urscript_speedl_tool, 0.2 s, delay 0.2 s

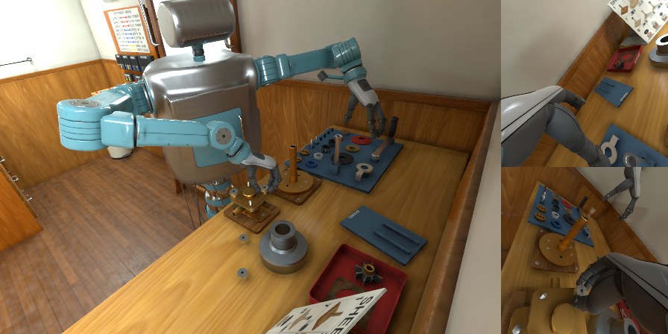R -2 459 606, 0 100 -1, 99 0 16, 19, tips 15 29 125, 24 62 126, 6 63 126. L 302 345 721, 0 100 0, -44 0 90, 96, tips 15 12 123, 24 -106 124, 6 -106 125. Base. Camera 1397, -5 54 84, 100 9 0

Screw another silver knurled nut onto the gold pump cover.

speedl(in_tool([0.000, 0.000, 0.000, 0.04, 0.02, 0.54]), a=5) # right
rq_move(254) # right
set_thumb([0.003, 0.007, -0.002]) # right
set_index([0.000, -0.002, -0.003]) # right
set_middle([0.000, -0.005, -0.002]) # right
speedl(in_tool([0.000, 0.000, 0.000, 0.00, 0.00, 0.00]), a=5) # left
rq_move(0) # left
set_thumb([0.000, 0.000, 0.000]) # left
set_index([0.000, 0.000, 0.000]) # left
set_middle([0.000, 0.000, 0.000]) # left
set_base([0.000, 0.000, 0.00])
